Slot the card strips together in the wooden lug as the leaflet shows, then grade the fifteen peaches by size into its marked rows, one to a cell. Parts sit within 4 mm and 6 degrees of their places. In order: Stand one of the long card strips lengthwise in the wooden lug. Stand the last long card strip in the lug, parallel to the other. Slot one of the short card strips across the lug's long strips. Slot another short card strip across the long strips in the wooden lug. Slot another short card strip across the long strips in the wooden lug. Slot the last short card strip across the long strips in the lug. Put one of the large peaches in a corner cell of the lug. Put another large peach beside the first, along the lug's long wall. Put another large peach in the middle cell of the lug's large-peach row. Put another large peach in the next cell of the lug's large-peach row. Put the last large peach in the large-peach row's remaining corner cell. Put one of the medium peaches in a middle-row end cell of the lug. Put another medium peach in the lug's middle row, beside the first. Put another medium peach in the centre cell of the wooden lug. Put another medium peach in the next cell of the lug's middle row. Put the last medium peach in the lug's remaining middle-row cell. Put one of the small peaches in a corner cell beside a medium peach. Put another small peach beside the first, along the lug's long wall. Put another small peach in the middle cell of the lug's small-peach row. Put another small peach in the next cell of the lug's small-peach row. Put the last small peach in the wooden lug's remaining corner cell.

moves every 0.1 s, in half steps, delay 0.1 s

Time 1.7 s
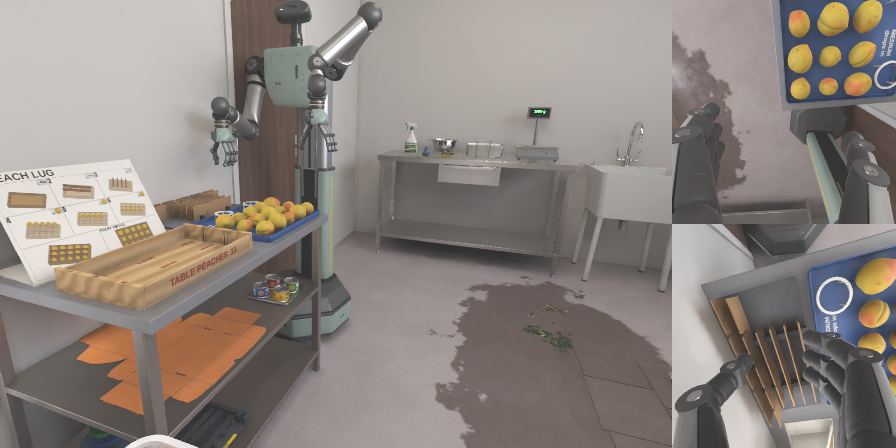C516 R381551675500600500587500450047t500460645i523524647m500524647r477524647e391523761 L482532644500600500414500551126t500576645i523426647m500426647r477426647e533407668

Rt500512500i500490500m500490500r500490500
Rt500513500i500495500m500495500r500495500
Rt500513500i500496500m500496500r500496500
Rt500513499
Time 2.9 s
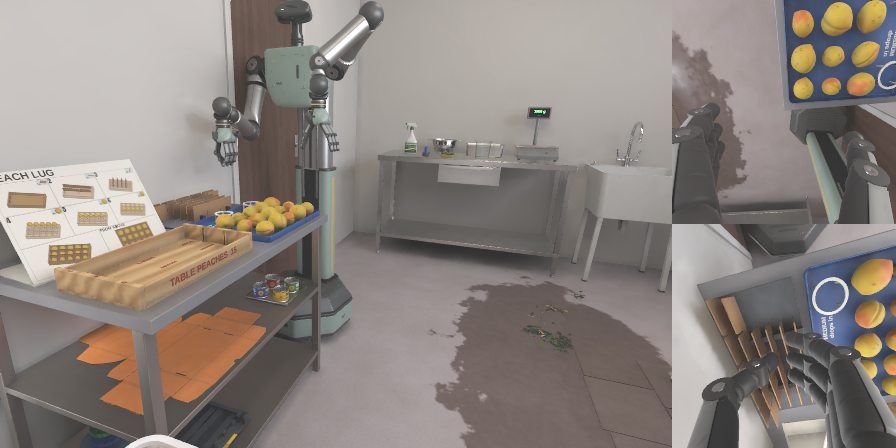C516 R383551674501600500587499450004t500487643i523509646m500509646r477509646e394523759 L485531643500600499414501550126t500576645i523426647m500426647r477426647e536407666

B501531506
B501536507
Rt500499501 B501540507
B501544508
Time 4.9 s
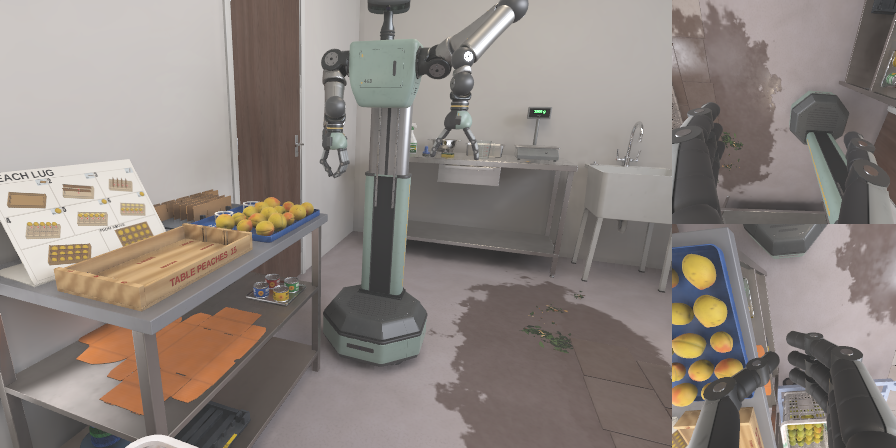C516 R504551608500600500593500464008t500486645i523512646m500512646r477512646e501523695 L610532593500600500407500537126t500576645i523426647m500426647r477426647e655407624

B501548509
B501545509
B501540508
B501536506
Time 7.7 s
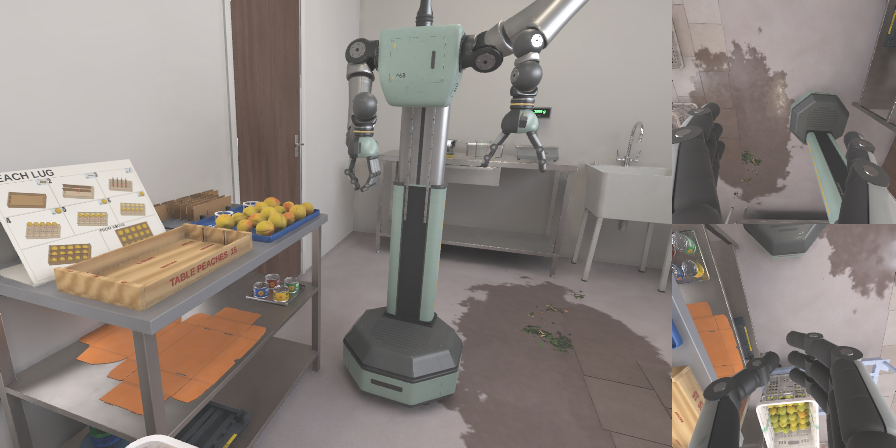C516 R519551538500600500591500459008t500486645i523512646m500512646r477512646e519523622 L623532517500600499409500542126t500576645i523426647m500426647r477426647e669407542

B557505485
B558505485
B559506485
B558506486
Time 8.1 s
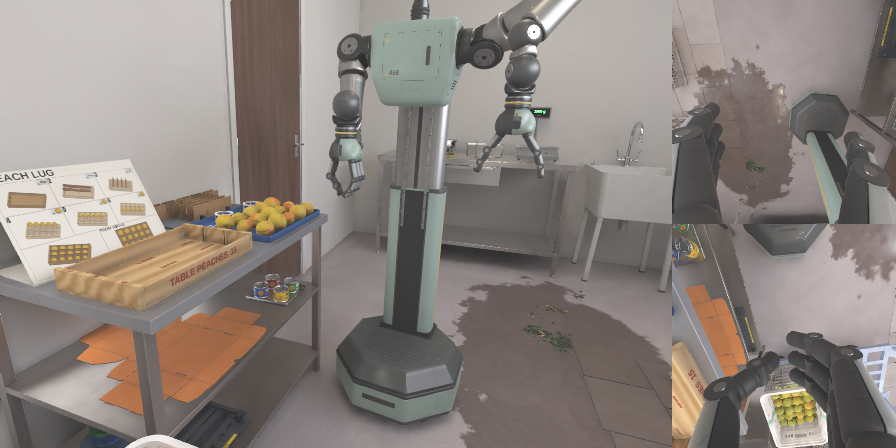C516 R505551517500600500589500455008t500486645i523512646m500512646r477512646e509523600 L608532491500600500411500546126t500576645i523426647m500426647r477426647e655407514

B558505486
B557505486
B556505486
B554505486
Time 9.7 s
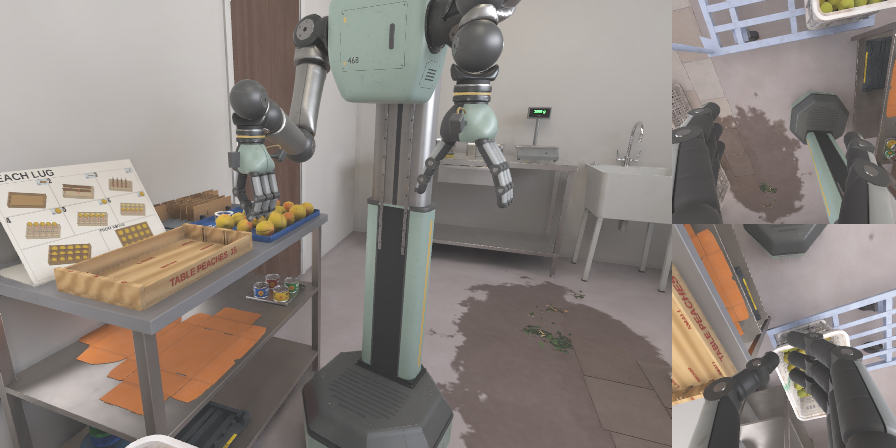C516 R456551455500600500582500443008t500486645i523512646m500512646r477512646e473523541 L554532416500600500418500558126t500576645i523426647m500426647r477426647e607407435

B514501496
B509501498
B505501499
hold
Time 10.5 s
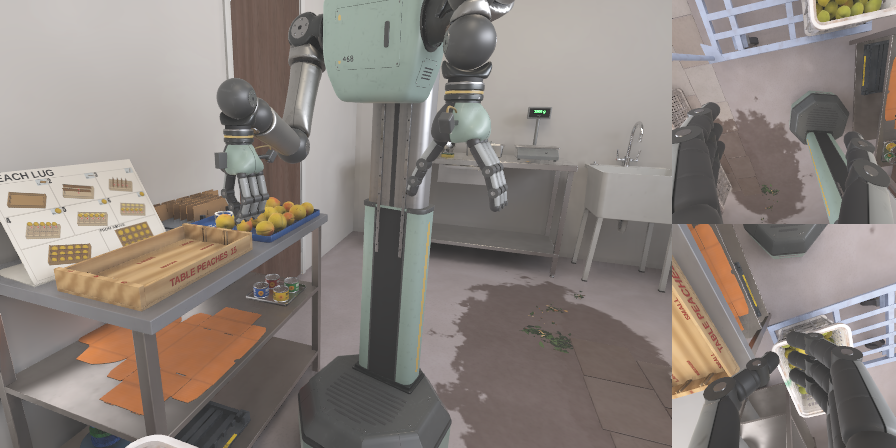C516 R452551451500600500581500442008t500486645i523512646m500512646r477512646e470523535 L550532410500600499419500559126t500576645i523426647m500426647r477426647e602407429

hold
hold
R497500503498502501500
R491504502493502504500
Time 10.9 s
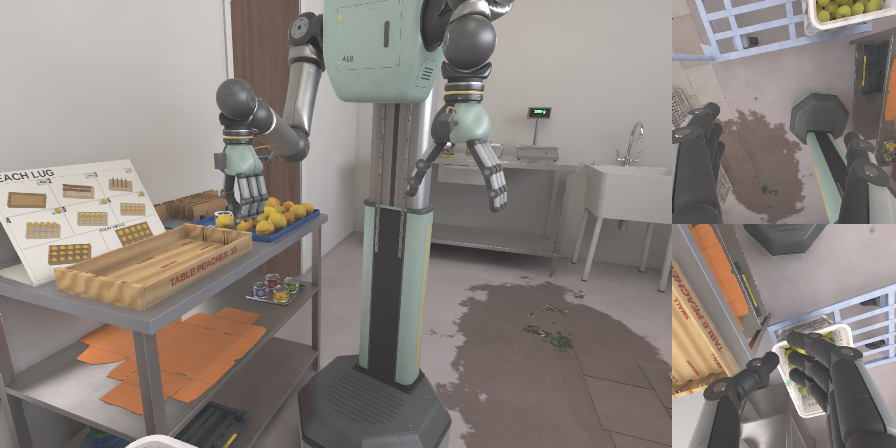C516 R451551451500600499581500442008t500486645i523512646m500512646r477512646e470523536 L550532410500600500419500559126t500576645i523426647m500426647r477426647e602407429

R487508501490504506500
R484508500488506507500e481504518
R478508496485506510500e475506524
R474512497482506514500e476508529
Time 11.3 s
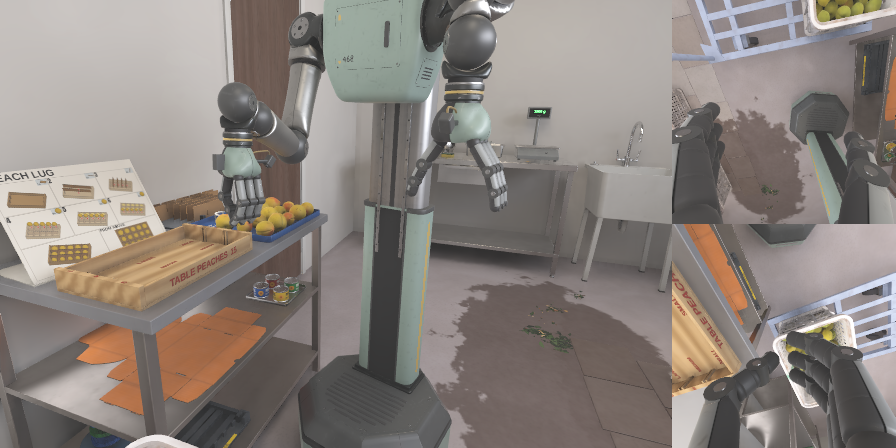C516 R448553450495600492579499439008t500486645i523512646m500512646r477512646e467524540 L550532410500600500419500559126t500576645i523426647m500426647r477426647e602407429

R471512501479506515500e476508537
R468510502477506517500e472508542
R465510505474508520500e471508548
R464508509472508521500e467506555
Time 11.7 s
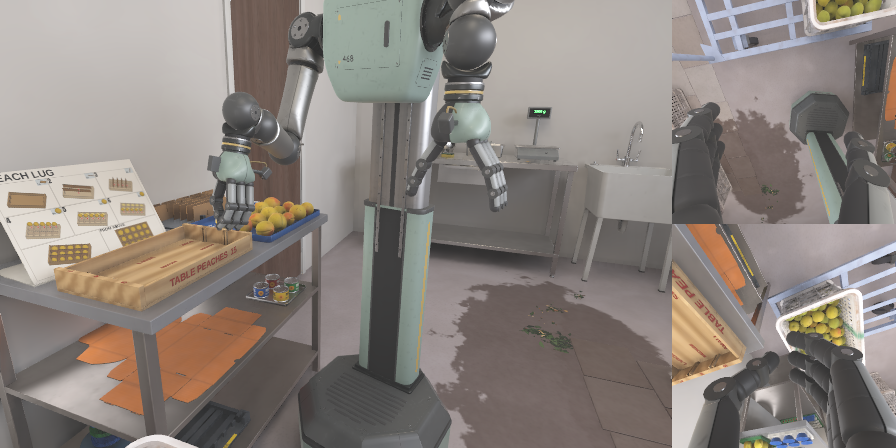C516 R441556449482595476576498435008t500486645i523512646m500512646r477512646e460526550 L550532410500600500419500559126t500576645i523426647m500426647r477426647e602407429

R465504516471506523500e466504559
R463500521468504527500e464500565
R463496532468504529500e463498571
R464490542470504529500e462492575
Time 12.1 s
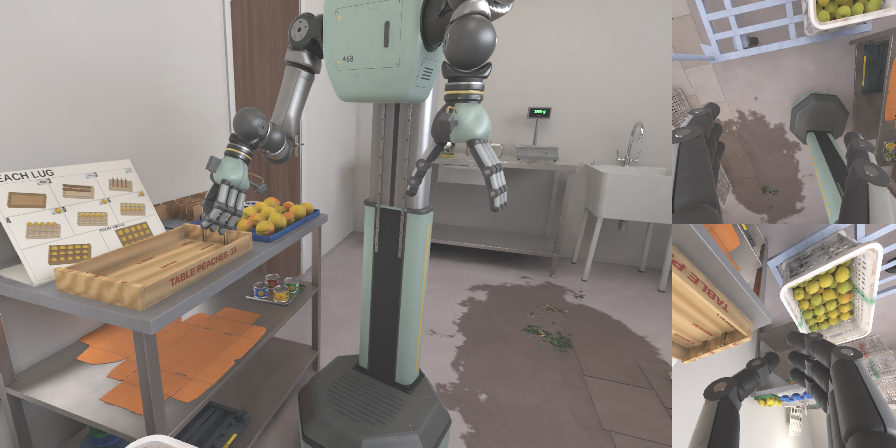C516 R434557451466585460574497432008t500486645i523512646m500512646r477512646e454527561 L550532410500600500419500559126t500576645i523426647m500426647r477426647e602407429

R465486555469502531500e459486578
R466482566471502532500e456480581
R464480573473502532500e454472579
R459480576477500533500e453464577
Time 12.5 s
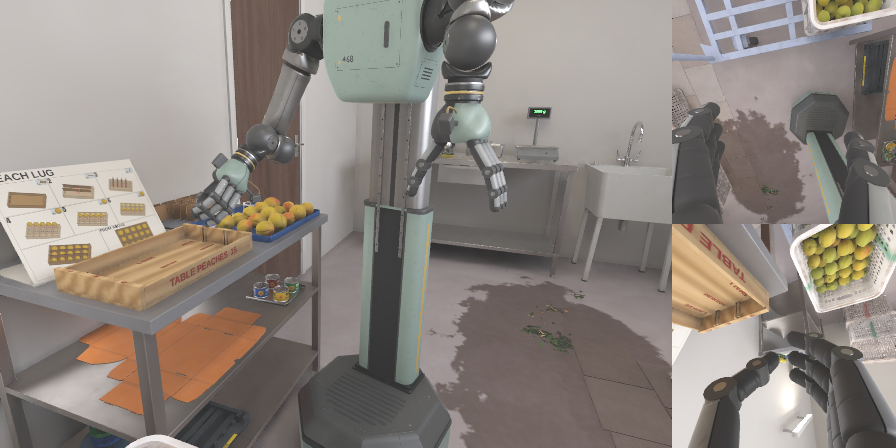C516 R424553463446560442572498431008t500486645i523512646m500512646r477512646e442522583 L550532410500600500419500559126t500576645i523426647m500426647r477426647e602407429

R455482575481496534500e450456574
R455484569485490533500e446448571
R455488561488484528500e445438566
R454498550493478525500e445432560
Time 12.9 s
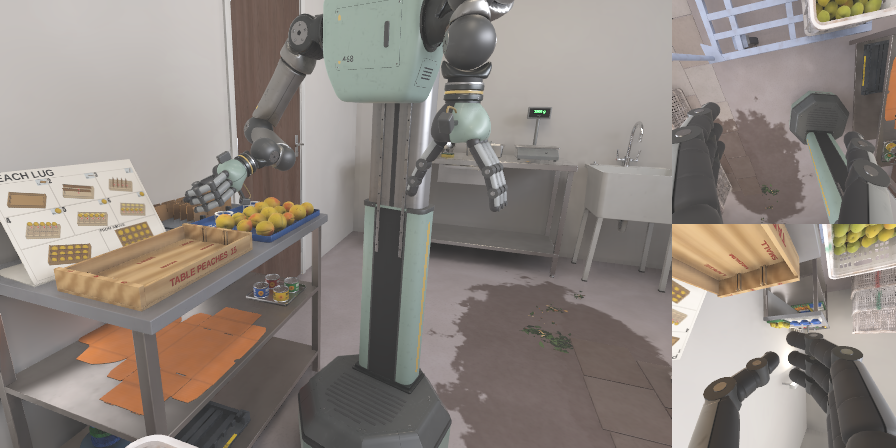C516 R415549479437537432575507435008t500486645i523512646m500512646r477512646e431510600 L550532410500600500419500559126t500576645i523426647m500426647r477426647e602407429

R454510548499472520500
R458518549502470515500
R460524556506468508500
R460532564512468503500
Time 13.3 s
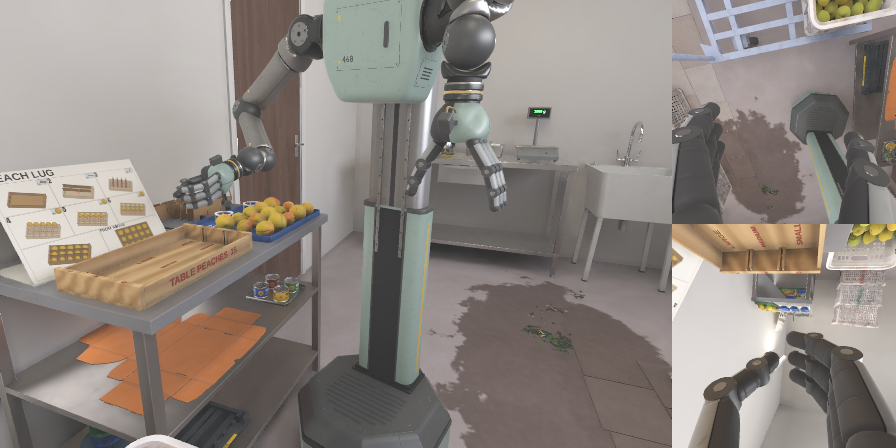C516 R405551489448529420585518451008t500486645i523512646m500512646r477512646e419492611 L549532410500600500419500559126t500576645i523426647m500426647r477426647e602407429

R460534572517468498500
R461534585521470491500
R460530597524474488500
R458524605527480484500
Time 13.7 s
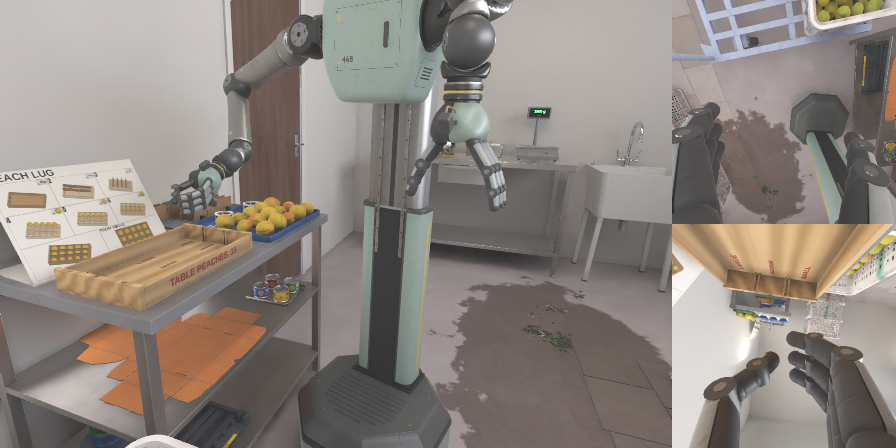C516 R397559506468541414595520475008t500486645i523512646m500512646r477512646e412470618 L549532410500600499419500559126t500576645i523426647m500426647r477426647e602407429

R455518614530484481500
R456512621532488480500
R456502627535492478500
R460492628535498478500
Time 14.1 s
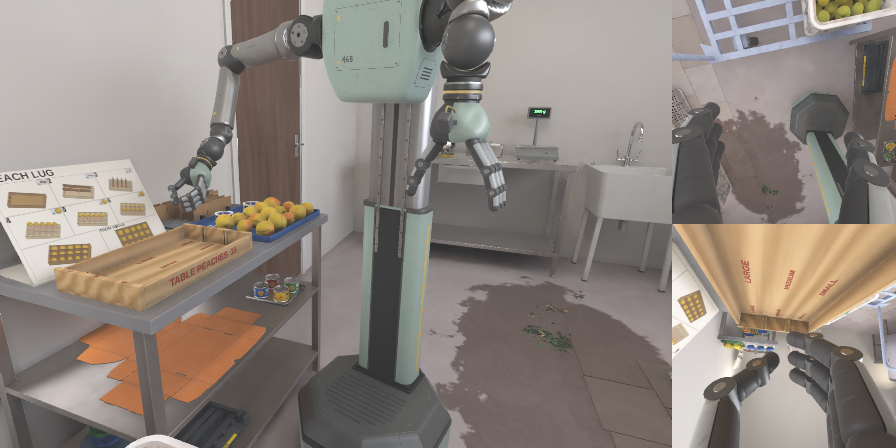C516 R388564528483560422599512488008t500486645i523512646m500512646r477512646e409453621 L549532410500600499419500559126t500576645i523426647m500426647r477426647e602407429

R463484631534502480500
R469478634536506481500
R478476639538510483500
R491476643539512485500e514428495
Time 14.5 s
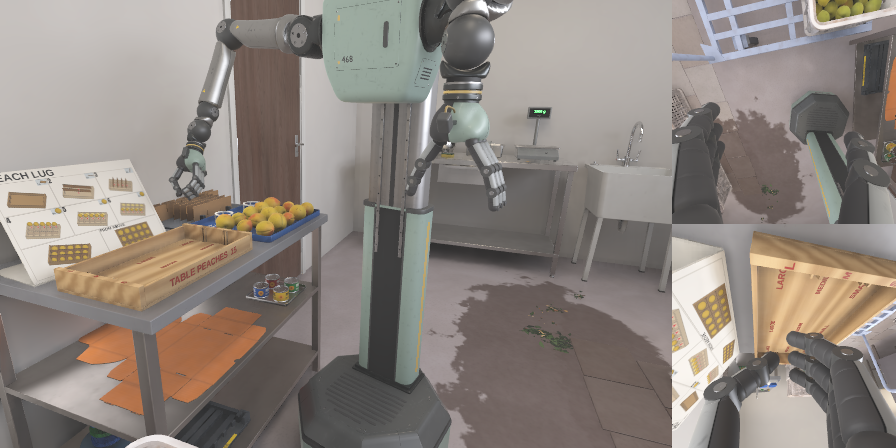C516 R379561562495583444599498487008t500486645i523512646m500512646r477512646e410428619 L549532410500600499419500559126t500576645i523426647m500426647r477426647e602407429

R502474648540514488500e519434499
R517474649539514492500e521440499
R530474646537512493500e521446499
R535476635534510497500e520454501
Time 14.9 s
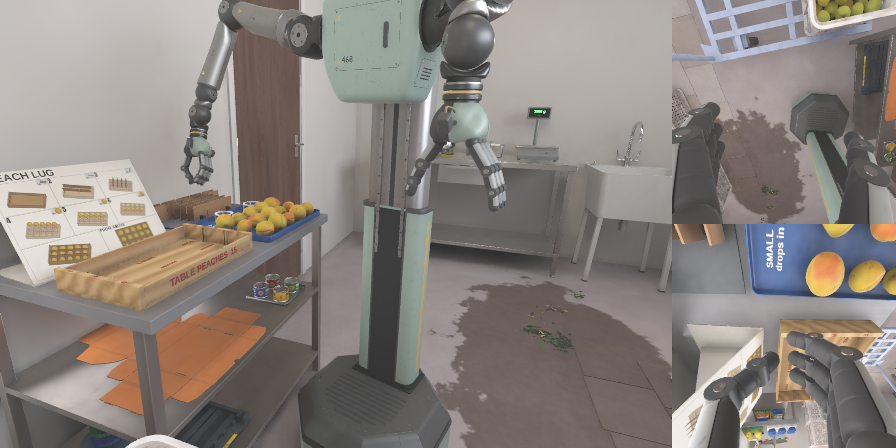C516 R380557591498595468597495477008t500486645i523512646m500512646r477512646e413417619 L549532410500600499419500559126t500576645i523426647m500426647r477426647e602408429

R538478615530510497500e518464501
R537480597524508496500e515472500
R533482577519506497500e512478501
R529484561517504498500e510482501
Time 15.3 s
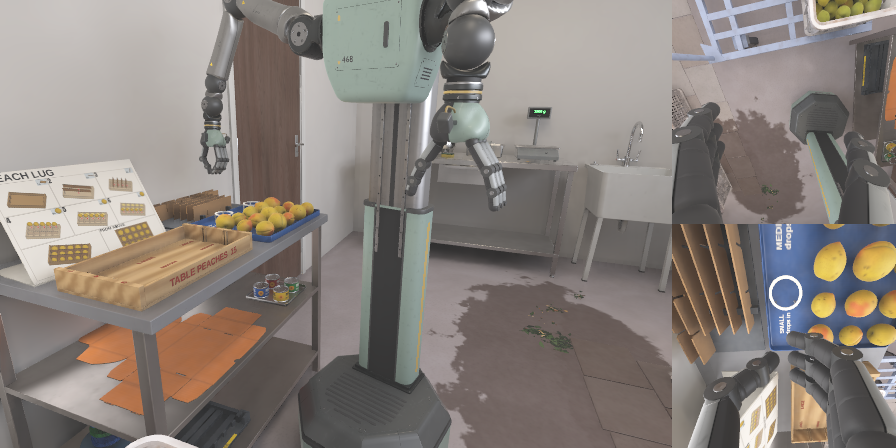C516 R389552620499600492595498468008t500486645i523512646m500512646r477512646e418407620 L549531410500600499419500559126t500576645i523426647m500426647r477426647e602407428

R523488545513504499500e508488500
R519492532e506492500
R512494518504502499500e504494501
R506496508e500498500
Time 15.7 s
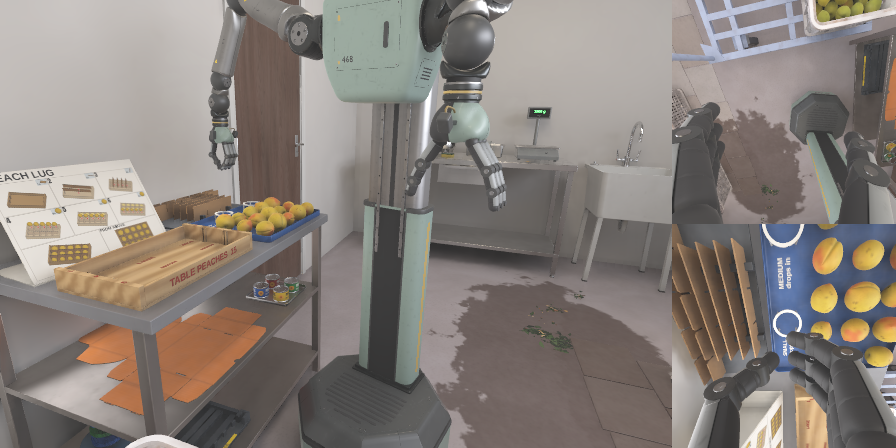C516 R393550629500600499594500466008t500486645i523512646m500512646r477512646e420405620 L549532410500600499419500559126t500576645i523426647m500426647r477426647e602407429

hold
hold
hold
hold
hold
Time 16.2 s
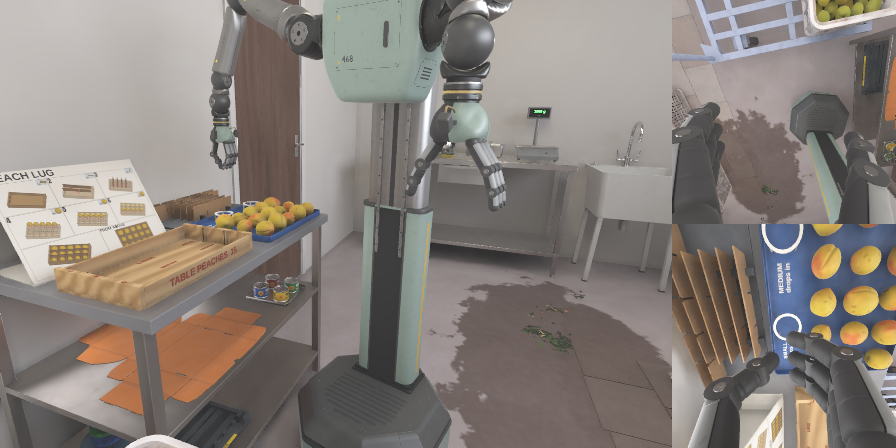C516 R393550630500600500594500465008t500486645i523512646m500512646r477512646e420405620 L549532410500600499419500559126t500576645i523426647m500426647r477426647e602407428

R504498499
hold
R504498499
hold
hold
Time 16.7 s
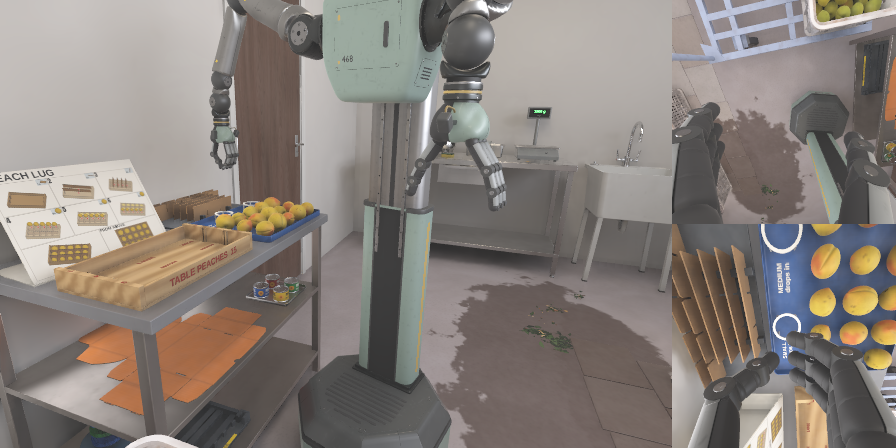C516 R393550629500600500594500465008t500486645i523512646m500512646r477512646e420405620 L549532410500600499419500559126t500576645i523426647m500426647r477426647e602407428

hold
R502502501 L504504501
R502516501e500518500 L504518501e498518499
R502532501e500534500 L502532501e500536500
R504540501e500542500 L502540501e498542499
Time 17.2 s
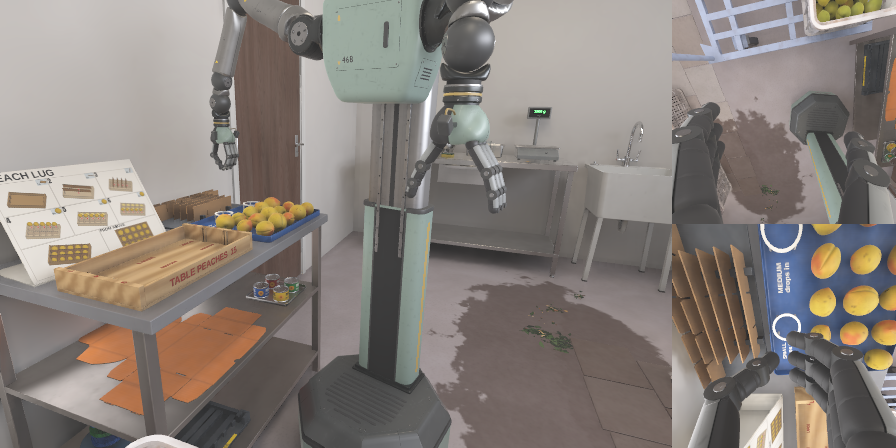C516 R393553629500600500594500465008t500486645i523512646m500512646r477512646e419409620 L550535410500600499419500559126t500576645i523426647m500426647r477426647e602412428

R502538501e500540500 L502540501e498540499
R502530501e502532499 L504532501e499534502
R501514502 L503514503e501518502
hold
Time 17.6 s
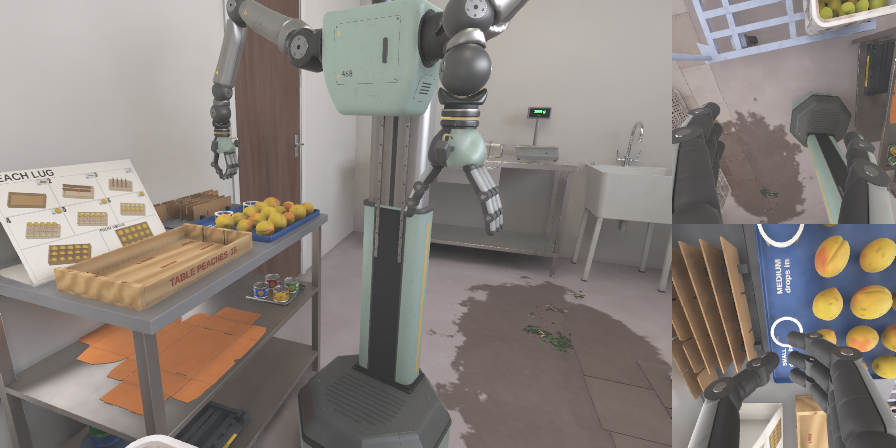C516 R393561629500600500594500465008t500486645i523512646m500512646r477512646e420416620 L549542410500600500419500559126t500576645i523426647m500426647r477426647e602418429

R504498501
hold
hold
R490502506
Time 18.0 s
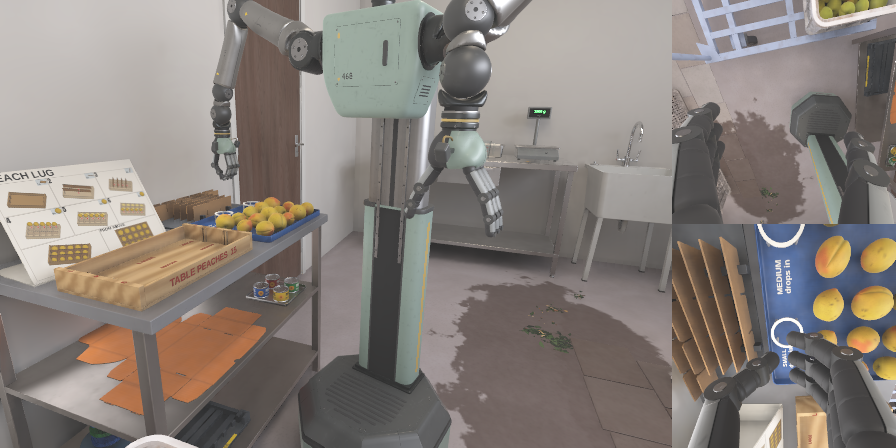C516 R393560629500600500594500465008t500486645i523512646m500512646r477512646e420416620 L550542410500600499419500559126t500576645i523426647m500426647r477426647e602418429

R473508516
R454514527
R439520534
R428522539
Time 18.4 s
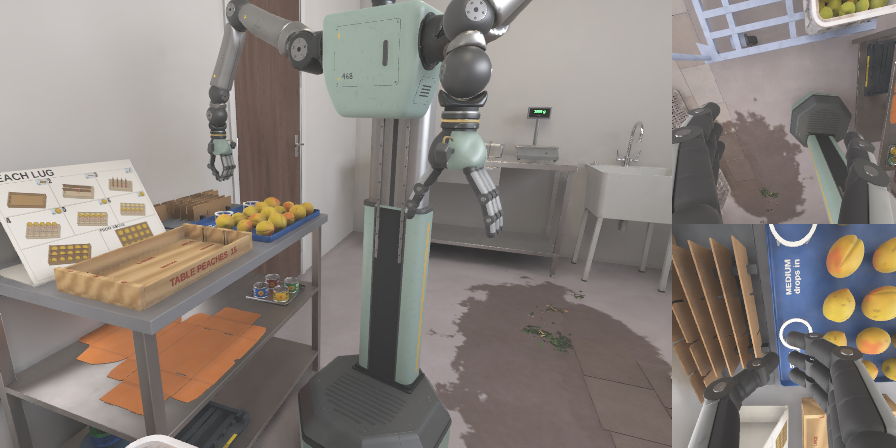C516 R385563633500600500594500465008t500486645i523512646m500512646r477512646e417422621 L550542410500600499419500559126t500576645i523426647m500426647r477426647e602418429

R421524541
R418524543500500500500
R418524543
R418524543500498500500
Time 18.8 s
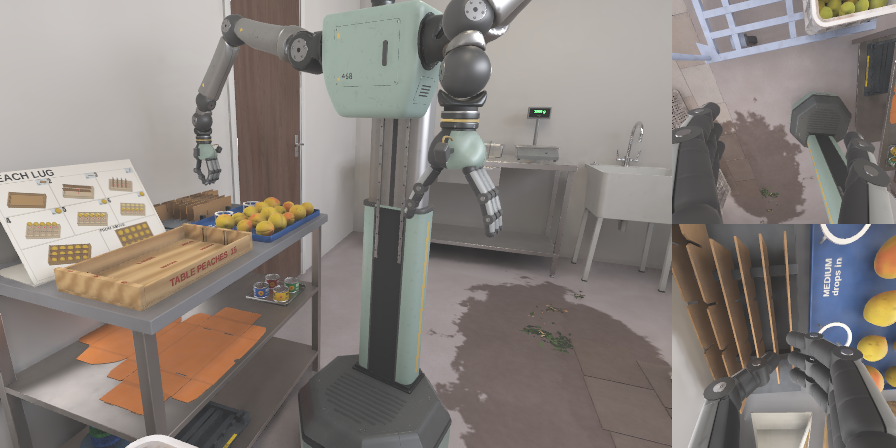C516 R367569643501600500594499465008t500486645i523512646m500512646r477512646e412437622 L549542410500600499419500559126t500576645i523426647m500426647r477426647e602418429

R421524541
R436518533
R452514527
R460512525
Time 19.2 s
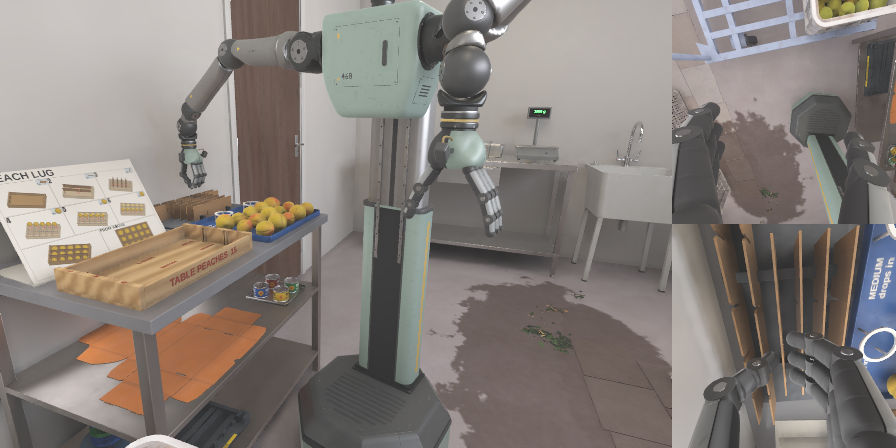C516 R351574650502600499594498466008t500486645i523512646m500512646r477512646e409457621 L549542410500600499419500559126t500576645i523426647m500426647r477426647e602418429

R478518519e497606479
R493524511500502500500e494588467
R494514498e493550471
Re497516489
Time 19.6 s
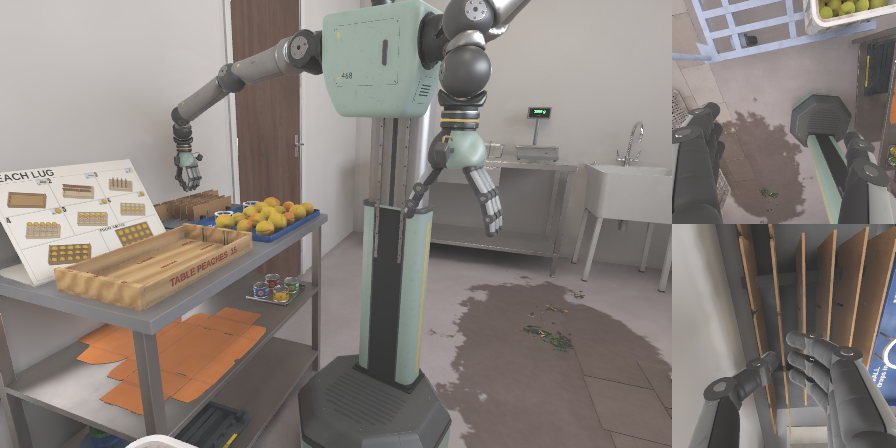C516 R347578654502600499594498465008t500486645i523512646m500512646r477512646e409473618 L549542410500600499419500559126t500576645i523426647m500426647r477426647e602418429

hold
hold
hold
hold
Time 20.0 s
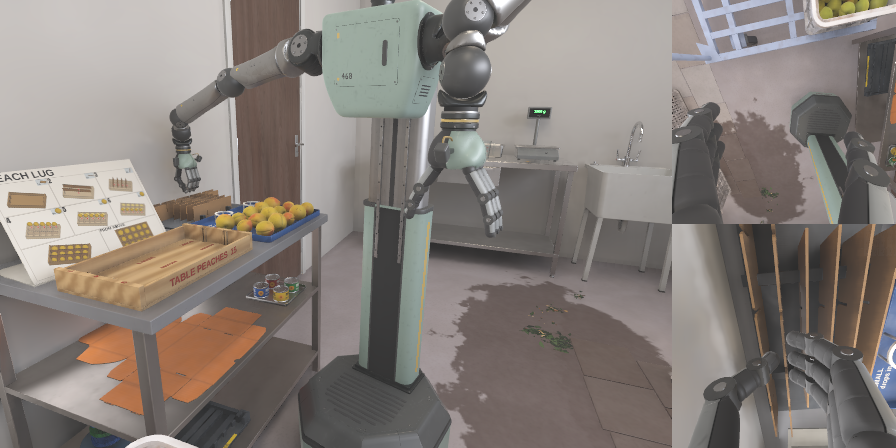C516 R346579653502600499594498465008t500486645i523512646m500512646r477512646e409475616 L550542410500600499419500559126t500576645i523426647m500426647r477426647e602418429

R502510499
R502524499
R504532499
R502530501
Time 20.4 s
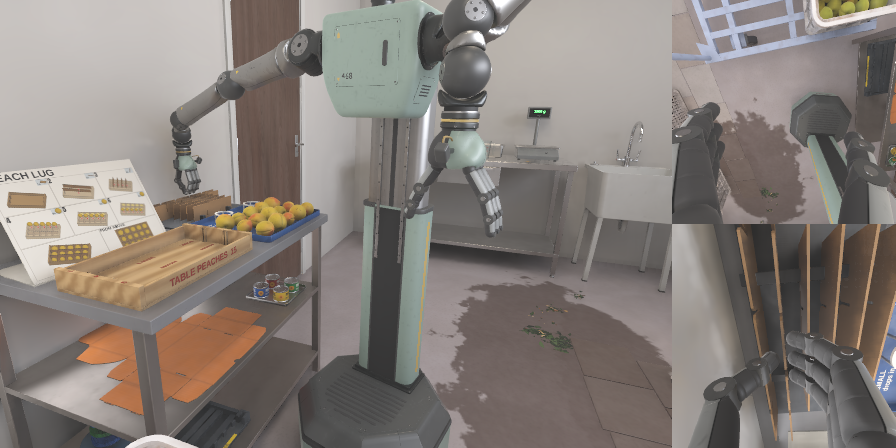C516 R346582653502600499594498465008t500486645i523512646m500512646r477512646e409478615 L549542410500600499419500559126t500576645i523426647m500426647r477426647e602418429

R502528501
R502524501
R504514501
hold
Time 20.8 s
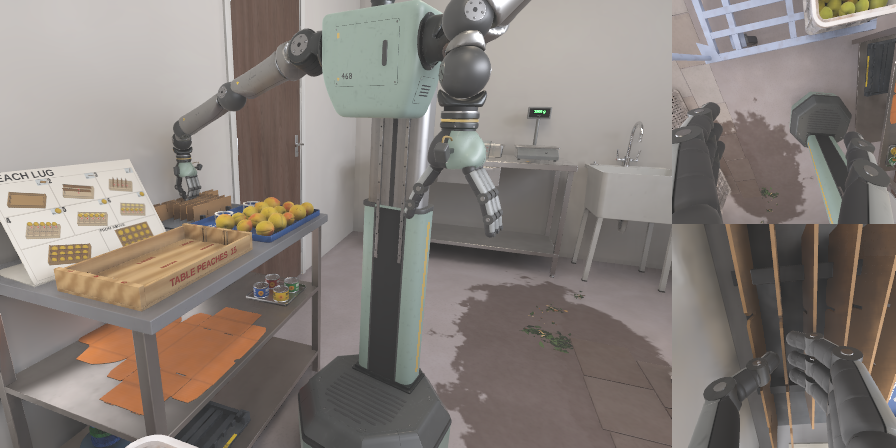C516 R346589653502600499594498465008t500486645i523512646m500512646r477512646e411488611 L549542410500600499419500559126t500576645i523426647m500426647r477426647e602418429

hold
Rt500502500i500499500m500499500r500499500
Rt500505500i500496500m500496500r500496500
hold
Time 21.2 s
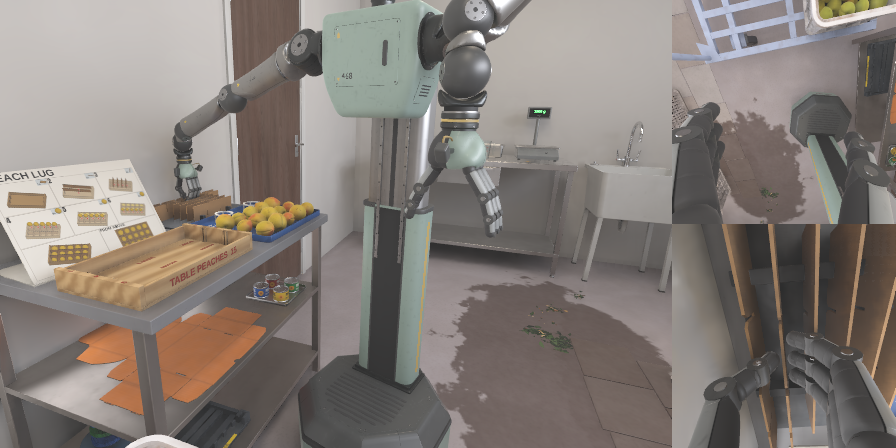C516 R346589653502600499594498465007t500487645i523512646m500512646r477512646e410488611 L549542410500600499419500559126t500576645i523426647m500426647r477426647e602418429

Rt500505500i500495500m500495500r500495500
Rt500505500i500495500m500495500r500495500
Rt500501499i500500499m500499500r500499500
Rt500510495i500496498m500496498r500496498
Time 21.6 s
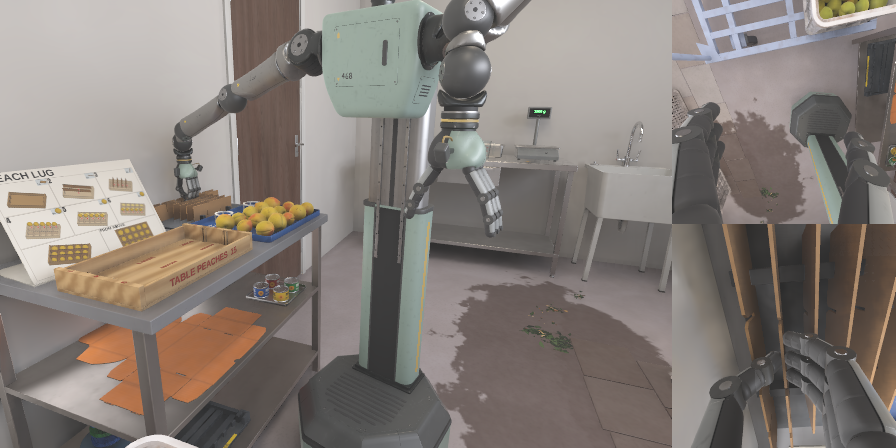C516 R346589653502600499594498465000t500490646i523508647m500508647r477508647e410488611 L549542410500600499419500559126t500576645i523426647m500426647r477426647e602418429

Rt500519489i500492495m500492495r500492495
R502496501t500524486i500488495m500488494r500488494
R502480501e492462514
R504460501e487422532
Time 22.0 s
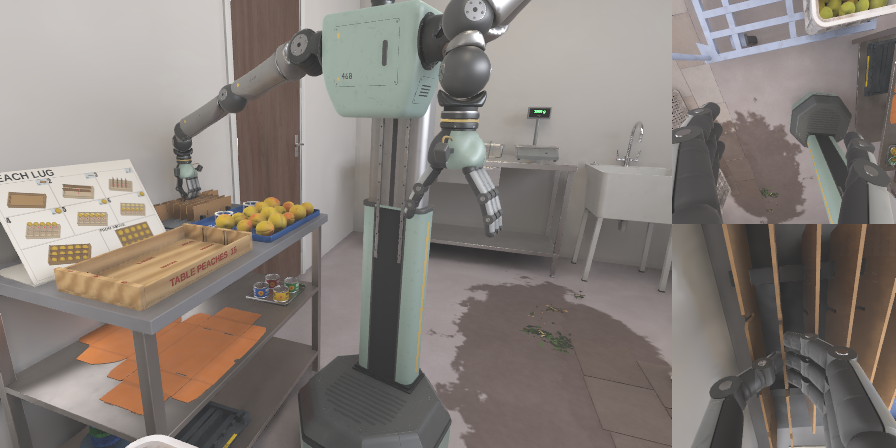C516 R346588653502600499594498465000t500492644i523507646m500507646r477507646e410485612 L549542410500600499419500559126t500576645i523426647m500426647r477426647e602418429

R506432502i500488495e491394543
R511416497e499384543
R523418485e508374539
R539434471499500498500
